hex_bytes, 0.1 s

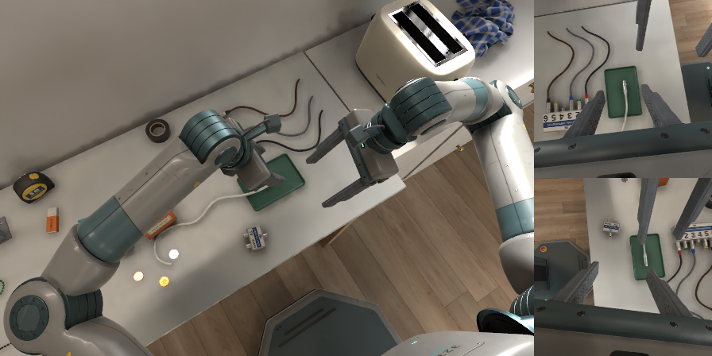R 143 686 268, -43 90 -13, -29 0 96, 90. L 34 707 307, 37 90 23, 53 0 -85, 70. Camera 1649, 4 93 37, 100 -4 0

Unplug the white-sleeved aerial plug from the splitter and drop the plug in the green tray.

8008008008008008004B87FA7FC7F7800800800749
